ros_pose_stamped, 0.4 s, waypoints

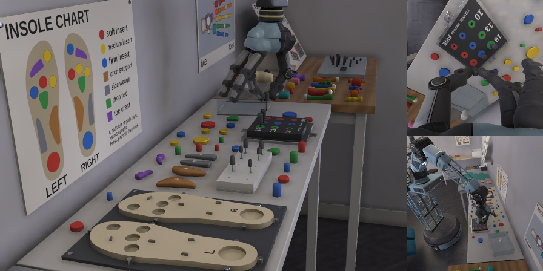R 840 -245 896, 2 6 -100, 47 88 6, 9, tips 0 -17 176, 30 105 171, 0 16 178, -30 105 171. Base. Camera 154 814 1210, 61 -72 -32, -77 -64 -3
pose: {position: {x: 0.8398, y: -0.2447, z: 0.8955}, orientation: {x: 0.244, y: 0.969, z: 0.030, w: 0.002}}
gripper: {position: 0.0090}
thumb: {thumb_x: 0.0000, thumb_y: -0.0168, thumb_z: 0.1761}
index: {index_x: 0.0303, index_y: 0.1053, index_z: 0.1705}
middle: {middle_x: 0.0000, middle_y: 0.0155, middle_z: 0.1784}
ring: {ring_x: -0.0303, ring_y: 0.1054, ring_z: 0.1706}
base: {forward: 0.0000, left: 0.0000, turn_left: 0.000}

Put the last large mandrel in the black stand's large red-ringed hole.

pose: {position: {x: 0.8406, y: -0.2468, z: 0.8867}, orientation: {x: 0.244, y: 0.969, z: 0.028, w: 0.006}}
gripper: {position: 0.0000}
thumb: {thumb_x: 0.0000, thumb_y: -0.0134, thumb_z: 0.1742}
index: {index_x: 0.0303, index_y: 0.1049, index_z: 0.1707}
middle: {middle_x: 0.0000, middle_y: 0.0077, middle_z: 0.1754}
ring: {ring_x: -0.0303, ring_y: 0.1051, ring_z: 0.1708}
